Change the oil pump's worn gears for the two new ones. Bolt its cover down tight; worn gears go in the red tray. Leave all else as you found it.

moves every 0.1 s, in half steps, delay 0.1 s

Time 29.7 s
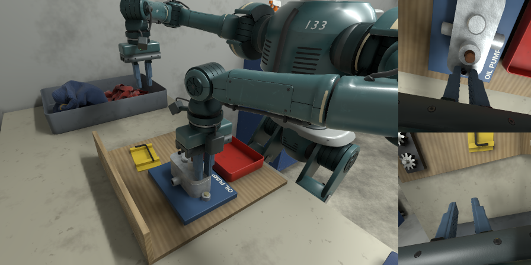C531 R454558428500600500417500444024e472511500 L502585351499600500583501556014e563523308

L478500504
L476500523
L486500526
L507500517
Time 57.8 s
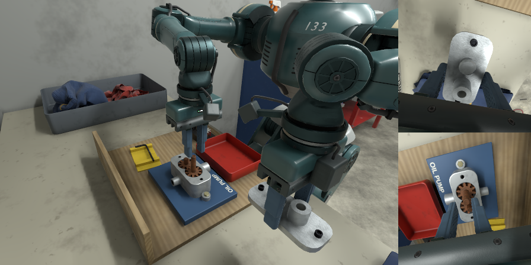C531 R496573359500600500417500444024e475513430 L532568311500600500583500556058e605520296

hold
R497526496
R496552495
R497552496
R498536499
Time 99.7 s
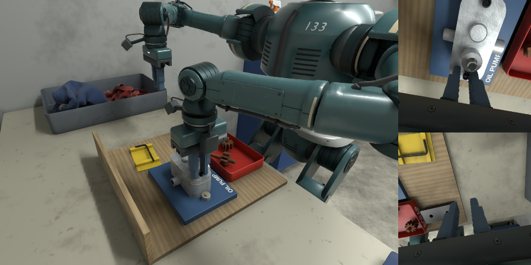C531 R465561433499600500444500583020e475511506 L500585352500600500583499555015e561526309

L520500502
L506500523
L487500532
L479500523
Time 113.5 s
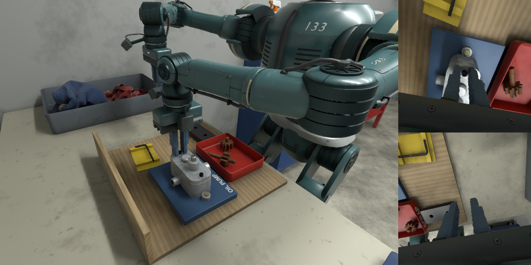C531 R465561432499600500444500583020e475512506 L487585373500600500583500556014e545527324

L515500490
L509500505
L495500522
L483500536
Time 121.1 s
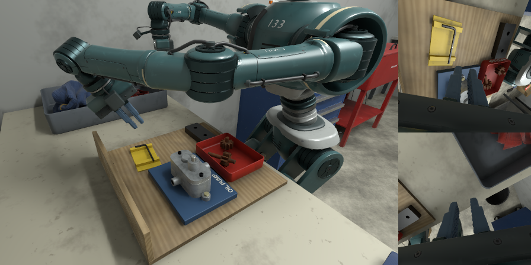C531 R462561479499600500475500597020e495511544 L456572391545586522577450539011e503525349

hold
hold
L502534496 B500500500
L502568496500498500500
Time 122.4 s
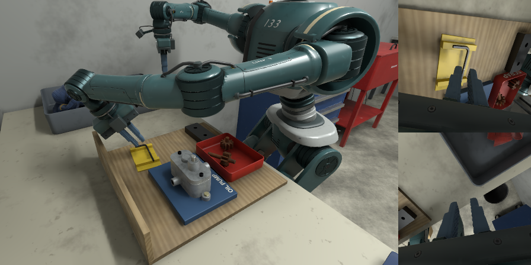C531 R463561483499600500478500597020e498511549 L455591394545587522578450538011e500535353

L517532511
L512526507
L509518505
hold
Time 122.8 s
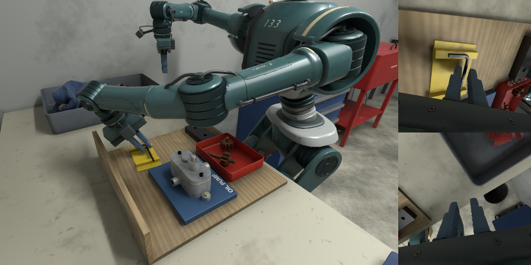C531 R463561483499600500478500597020e498511549 L459598397545587522578450538011e501539351

hold
hold
L500500500500500500489
hold
hold
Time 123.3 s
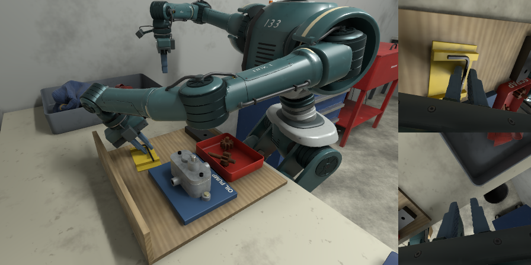C531 R463561483499600500478500597020e498511549 L460599397545587522578450538005e501539351

hold
hold
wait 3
L500462500
L503428504500496500500
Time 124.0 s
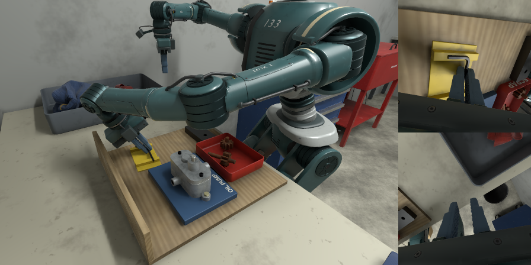C531 R463561483499600500478500597020e498511549 L460599397545587522578450538004e501539351

L509418509503480504500
L517428518509462505500
L525436525514446503500
R504498493496500500500 L529440530518438501500
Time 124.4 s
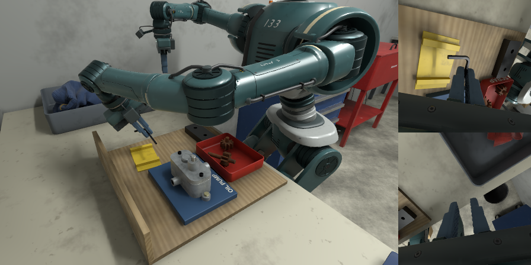C531 R463561483499600500478500597020e498511549 L462584399539587531573451548004e504533342

R525492454472500494500 L530442532521436500500
R548486412448500488500 L530444532522438496500
R558482393436500484500 L535448532527438492500
R560478389432500484500 L537456533530438491500e564504441
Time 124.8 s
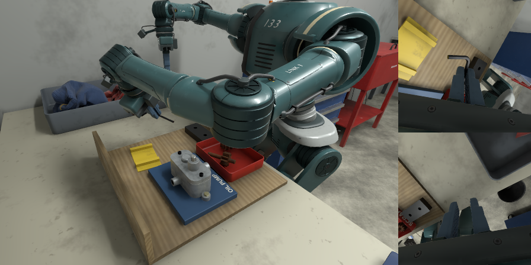C531 R468560473504598481478520595020e500513550 L468571406518580557545442568004e515533326

R559476391432502484500 L542470536532442488500e565506447
R560474389430502483500 L547480539535444485500
R555474393432500484500 L549486540538446484500
R550478400436500484500e495524497 L548490537538452484500
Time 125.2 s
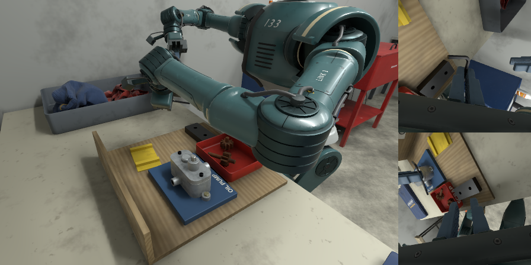C531 R481555450514576436483565574020e503519553 L477564413495564577509424564004e529535314

R537494415458500489500e475516484 L532494524525472488500
R523512428481500494500
R512526436
R508530443 L498500499500500500500
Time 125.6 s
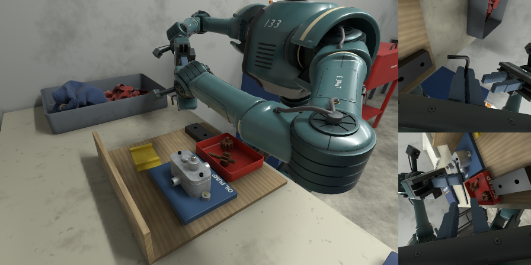C531 R488554431519551416489586550020e498523549 L485562419481550584489413549004e537537310

R506520467
R503508490
hold
R500500500
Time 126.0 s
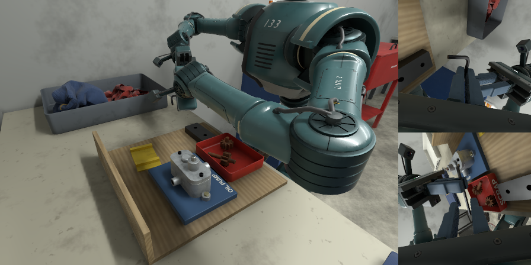C531 R489558423520550416489587549020e491523543 L484562418481550584489413549004e538537310

B500500501
B499502509
B496505524
B492509541
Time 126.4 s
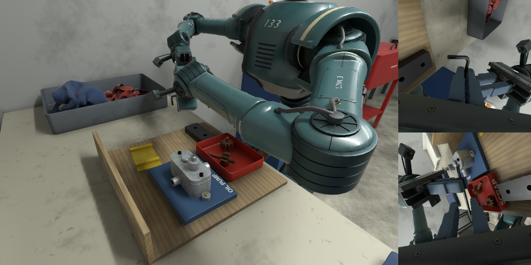C531 R490558421521550416488587549020e488523539 L485562417479550584488414549004e542537308

B490512554
B488515563
B488515567
B488514566
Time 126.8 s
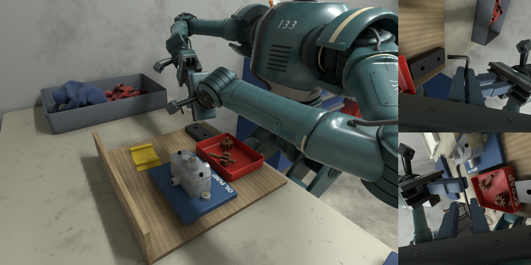C531 R498558406533550420481587547020e480523525 L493562401468550580481414547004e563537302

B489513559
B491511548
B494507534
B497503517
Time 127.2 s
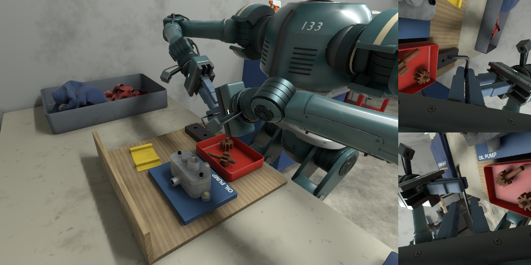C531 R511558389546550427473586543020e472523502 L507562383454550573473413542004e594537298

hold
hold
hold
hold
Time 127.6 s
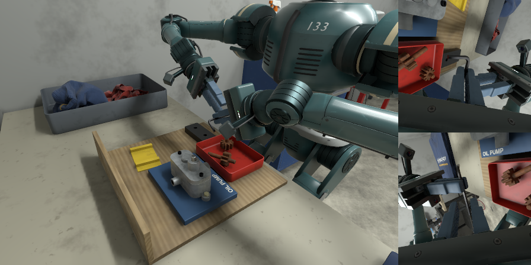C531 R513558387549550428472586542020e471523499 L510562381452550572472413542004e598537298

R513510489502500501500
R525522479503500504500
R526524473
R521520473
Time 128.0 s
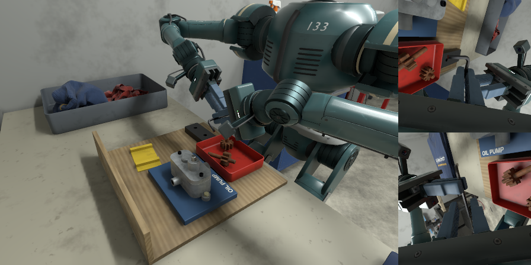C531 R515560384548551429471586543020e470523495 L510562380452550572472414542004e598537298

R511512483
hold
hold
R500500500500502500480
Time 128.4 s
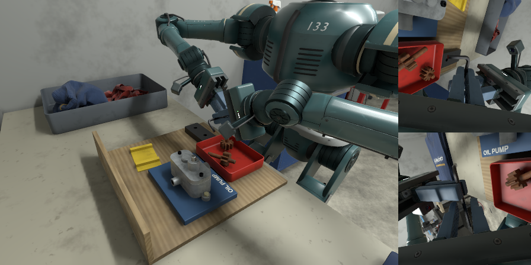C531 R518563381548552429471586543020e468522489 L510562380452550572472413542004e598537298

R500500500
hold
hold
hold
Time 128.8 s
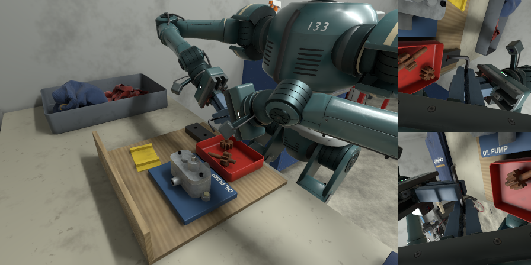C531 R518563381547552429471585543005e468522489 L510562380452550572472413541004e598537298

hold
hold
hold
L500502500500500500514
hold
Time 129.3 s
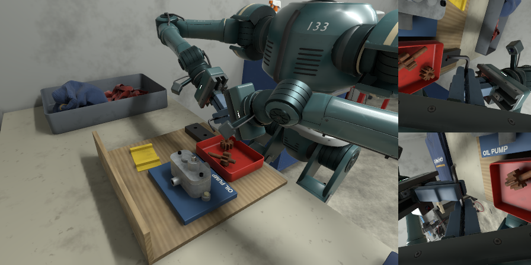C531 R518563381547552429471586543004e468522489 L510562380452550572472413541008e598537298

hold
hold
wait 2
L523476465
L542456432498502504500
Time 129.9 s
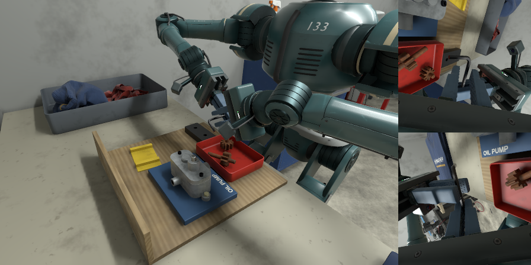C531 R518563381547552429471586543004e468522489 L510562380452550572472413541018e598537298

L533470427491512513500
R496500498500496504500 L509496437483524527482
R481504497496484525500 L487518445477534538500
R467508494492468548500 L477530446474538545500
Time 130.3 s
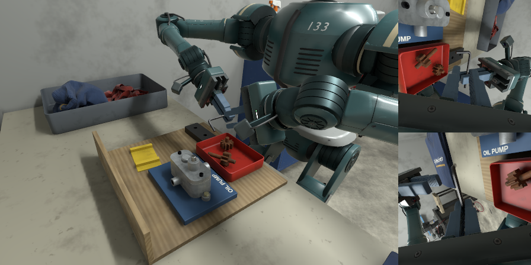C531 R518563381547552429470585543004e468522489 L515557366453550573485414549012e611535298

R461508493490460561500 L473536449473540547500
R459508492493456560500 L472536451474540548500
R458508493494454558500 L472536451473540549500
R460508494495450556500 L472538451473540549500
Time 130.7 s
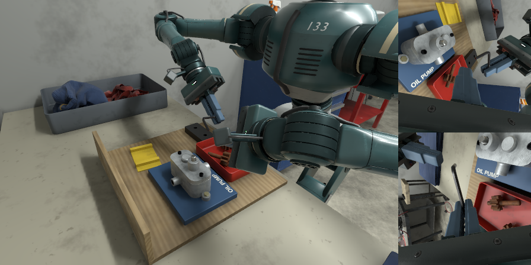C531 R510564379542567438429566524004e467520485 L510564355458549576529427563000e607542299

R460506494497448553500e497476469 L472536451475540550500
R458506493498446551500 L472536451477540551500
R458506493498444549500 L473536449477538551500
R457506495499442547500 L472536451477538551500
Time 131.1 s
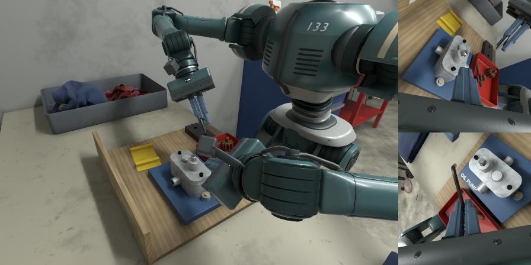C531 R501566378533580451406533490004e466516477 L504572344462548579569457558000e599549301

R459506496502440542500 L472542460480536550500
R460506494505438541500 L472550471482534545500
R458506493506436540500 L472568496489520528500
R457504495508436536500 L473580517494506511500
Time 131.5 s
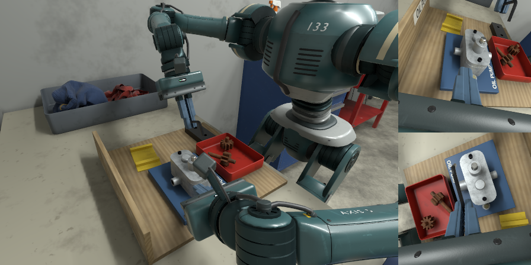C531 R492567377524591465414503448004e466513469 L498581335467547582592495540000e589554305

R459504496510434533500e506484455 L483566518
R459504496511432531500e508480456 L493538508
R459504496514432528500e509486455 L500518500500500500500
R459504496516432525500
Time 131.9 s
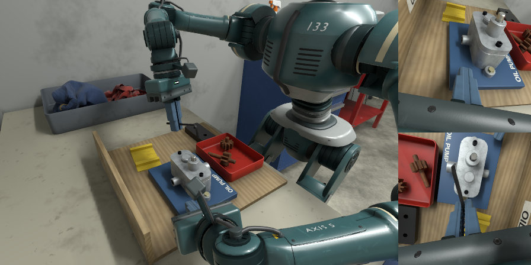C531 R483568376513597481450490414004e467510460 L494594338467547582593500537000e585560309

R460506494518430521500
R463514496517436518500
R476532498512458511500
R489546499
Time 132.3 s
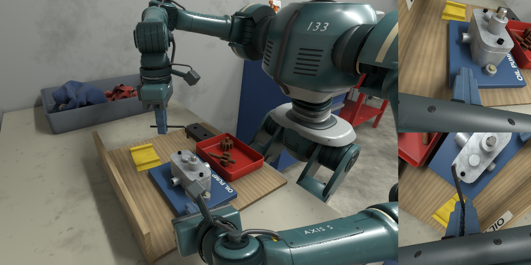C531 R475570375502600498499498400004e469510450 L494595338467547582593500537000e585560310

R498534499
hold
hold
hold
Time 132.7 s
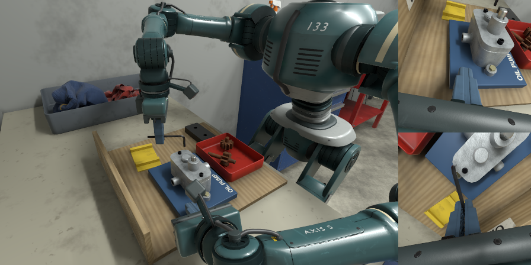C531 R474576375500600500506500400004e469513449 L494595338467547582593500537000e585560310

hold
L500506500
L500512500
L500514500
L500514500
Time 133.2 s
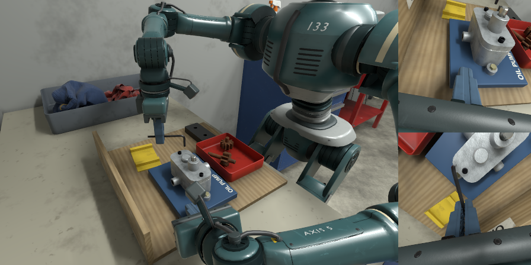C531 R474576375500600500506500400004e469513449 L494596338467547582593500537000e584560310

L502520501
L503524499
R498502499 L504526500
L504526500
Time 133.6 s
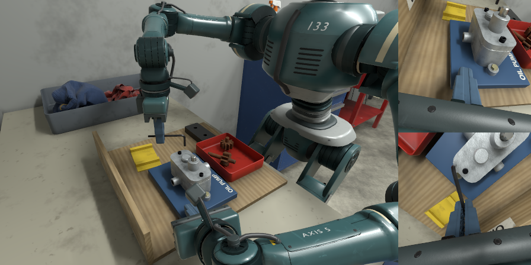C531 R474576375500600500506500400004e469513449 L493596338466545583593501537000e584561310

hold
hold
R499500506499516502500
R501500512498530504500 L504530500
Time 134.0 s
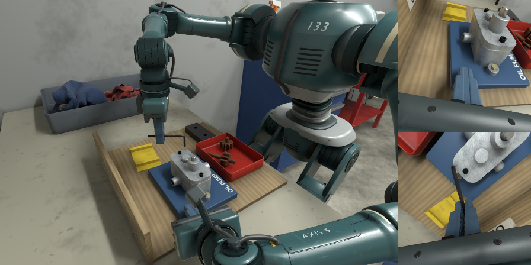C531 R474576375500600500504500400004e469513449 L493596338466545583593501537000e584561311

R501500514499536502500 L504534500
R502500513500534500500
R501502507500522500500 L507536499
R500502500500508500500
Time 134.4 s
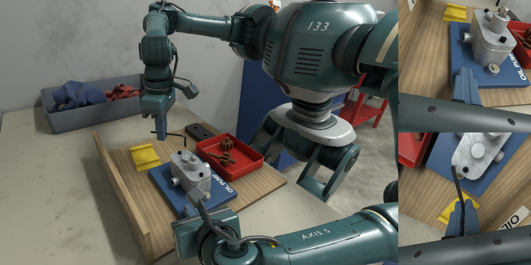C531 R474576378498600499480499402004e468512452 L493596338466544583593502537000e583561311

hold
hold
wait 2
R496502495
hold
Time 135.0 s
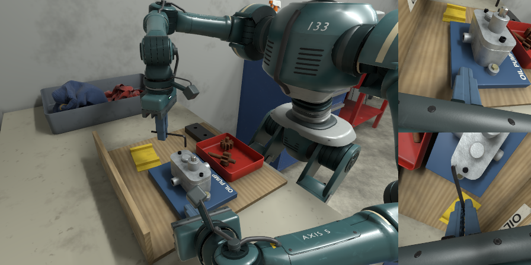C531 R475576378498600499478499402004e468512452 L493596338466544583593502537000e584561311

hold
R496502498
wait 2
R492504493
R485508490500502500500
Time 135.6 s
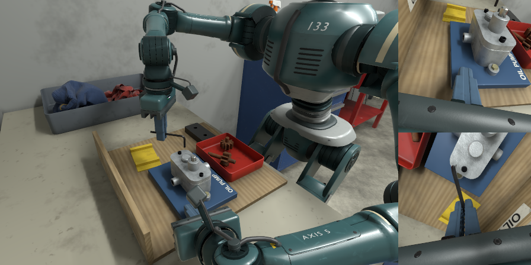C531 R474576378498600499478499402004e468512452 L493596338466544583593502537000e584561311

R482510488
R483508489501502498500
R489508492
R496508495
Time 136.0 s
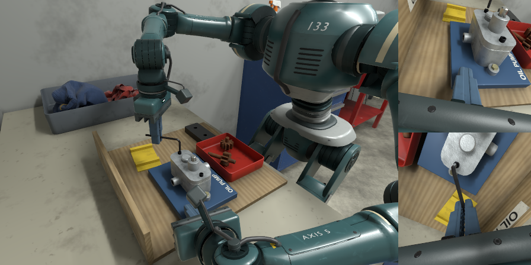C531 R471578376499600500477499403004e469513450 L493596338466544583593502537000e584561311

R496508498
R498506499
hold
R497504496
R496504498500500500500
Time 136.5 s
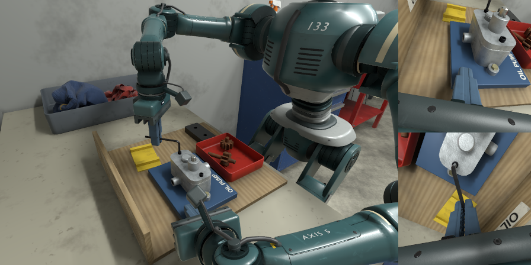C531 R471578376499600499477499403004e469514450 L493596338466544583593502537000e584561311

hold
L504538500
hold
hold
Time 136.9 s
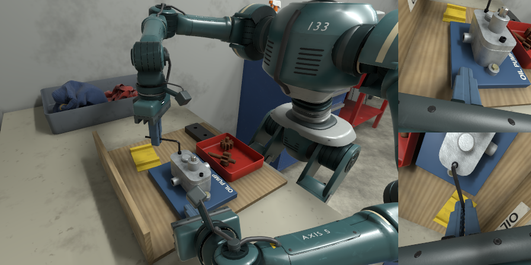C531 R471578376499600499477499403004e469514450 L493596338466544583593502537000e584561311

R497504501500506500500
R500504504500512500500
R500504504502514501500
R500504504502514501500
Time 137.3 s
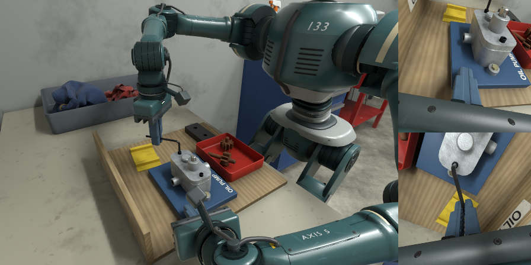C531 R471578377499600499470499405004e468514451 L493596338466544583593502537000e583561311

R500504504500514500500e500490504
R500504504500514500500
R500502504502514501500
R501502503502514501500
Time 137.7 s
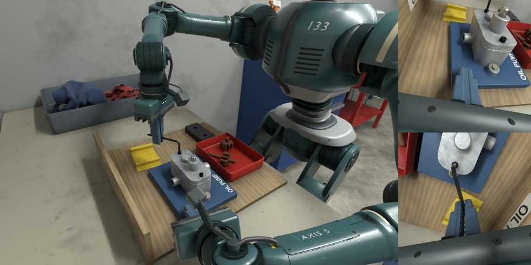C531 R472579378499600499461499408004e468512452 L493596338466544583593502537000e583561311

R501502503500514500500
R500502504500514500500
R500502504500514500500
R501502503500514500500
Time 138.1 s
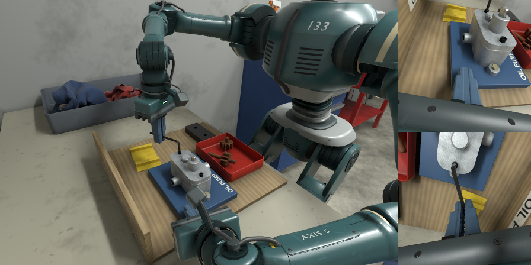C531 R472579380498600500452499412004e468512453 L493596338466544583593502537000e583561311

R501502503500514500500
R503502504500514500500
R503502504500514500500
R503502504501514498500
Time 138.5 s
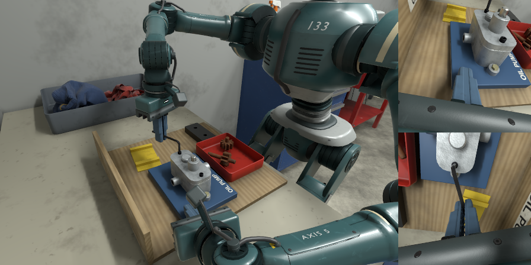C531 R473579381498600499442498418004e468511455 L493596338466544583593502537000e583561311

hold
hold
hold
R500504500500508500500
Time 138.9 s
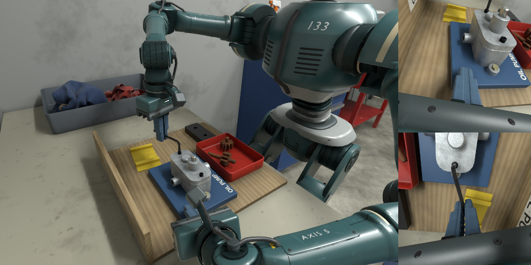C531 R473579382498600500439499420004e468511455 L493596338466543583593502537000e583561311

R503504504500516500500
R503504506500520500500
R503504506500520500500
R504504505501520498500
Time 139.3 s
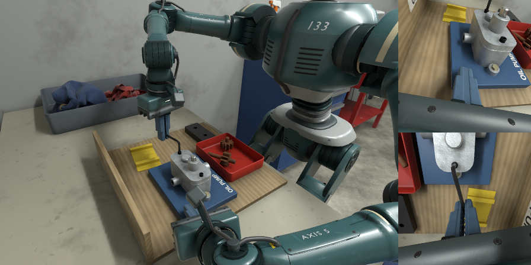C531 R475579383498600499431498427004e468511456 L493596338466544583593502537000e583561311

R504504505503520499500
R506504506502520501500
R506504506500520500500
R507504504501520498500
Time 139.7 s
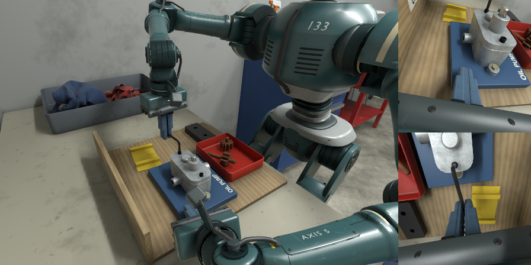C531 R476579384498600500422498438004e468511457 L493596338466543583593502537000e583561311

R505504503503518499500
R502504501502512501500
hold
hold
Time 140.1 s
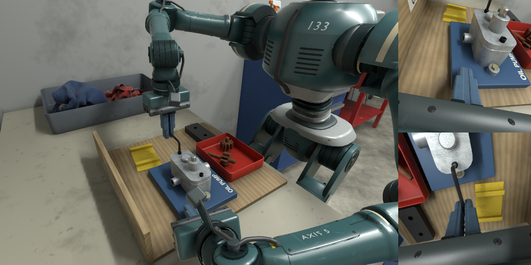C531 R477579385498600500416498446004e467511458 L493596338466544583593502537000e583561311

R494506494501492498500
R490506493501486498500
R497504496502500501500
R506502501502518501500
